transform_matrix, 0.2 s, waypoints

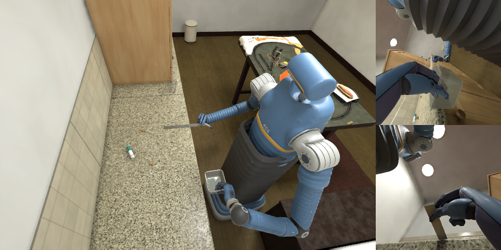R 335 -343 899, 51 80 32, -20 -25 95, 0, tips 15 38 143, 24 52 142, 6 52 142, -9 31 67. L 394 180 918, 24 -46 -86, 37 86 -35, 0, tips 15 -32 144, 23 -48 143, 6 -47 141, -10 -45 138. Camera 742 494 2032, -21 -59 -78, -96 27 5
right matrix: -0.834 -0.197 0.515 0.335 0.551 -0.252 0.796 -0.343 -0.027 0.947 0.319 0.899; gripper: 0.000; thumb: 0.015 0.038 0.143; index: 0.024 0.052 0.142; middle: 0.006 0.052 0.142; ring: -0.009 0.031 0.067
left matrix: -0.896 0.372 0.244 0.394 0.232 0.859 -0.457 0.180 -0.379 -0.353 -0.856 0.918; gripper: 0.000; thumb: 0.015 -0.032 0.144; index: 0.023 -0.048 0.143; middle: 0.006 -0.047 0.141; ring: -0.010 -0.045 0.138

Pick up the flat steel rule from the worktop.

right matrix: -0.836 -0.198 0.512 0.327 0.549 -0.253 0.797 -0.342 -0.028 0.947 0.321 0.899; thumb: 0.015 0.037 0.143; middle: 0.007 0.052 0.141; ring: -0.009 0.031 0.068
left matrix: -0.896 0.372 0.243 0.394 0.232 0.859 -0.457 0.180 -0.379 -0.353 -0.855 0.918; thumb: 0.016 -0.048 0.143; index: 0.020 -0.036 0.138; middle: 0.006 -0.045 0.140; ring: -0.010 -0.041 0.136
